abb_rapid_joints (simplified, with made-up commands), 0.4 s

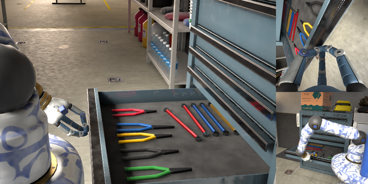R joints -51 67 -25 97 -41 39 -39, 529 74 54, 32 -69 -66, -28 60 -75, 0, tips 0 -6 146, 6 4 147, -6 5 147. Torso joints 277. Camera -369 -342 574, 90 24 -36, 26 -96 2
MoveAbsJ [-51.4,67.4,-24.8,96.7,-40.8,39.1,-39.5], v10, fine, tool0;
g_MoveTo 0.0;
Set_thumb [0.0,-5.7,146.0];
Set_index [6.5,4.5,147.3];
Set_middle [-6.5,4.5,147.3];
Set_torso [276.7];

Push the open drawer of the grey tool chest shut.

MoveAbsJ [-46.3,68.2,-27.9,97.6,-44.1,33.4,-40.8], v150, fine, tool0;
g_MoveTo 28.3;
Set_thumb [0.0,16.9,129.7];
Set_index [-23.9,-13.3,118.9];
Set_middle [24.0,-13.2,118.9];
